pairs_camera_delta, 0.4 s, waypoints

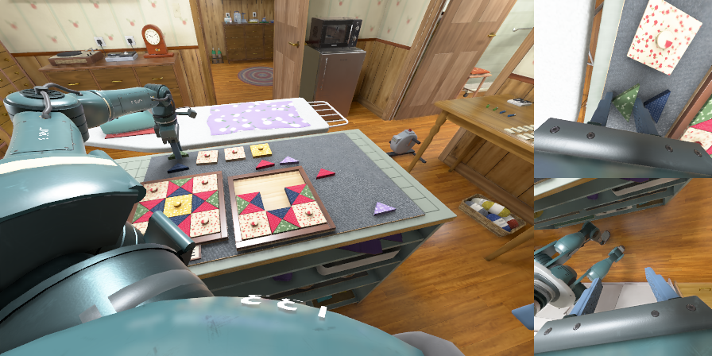R 358 166 254, -22 76 62, 93 -3 37, 75. L -330 -96 737, 0 73 68, 29 65 -70, 36. Base. Head 38 43. Camera 470, 0 -73 -68

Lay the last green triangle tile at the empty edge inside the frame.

R: position x=+0 y=+0 z=+0 | L: position x=+28 y=-17 z=-32 rotation rx=-0.3 ry=+11.2 rz=+10.4 grip=-4 | base forward=+0 left=+0 turn_left=+0.0
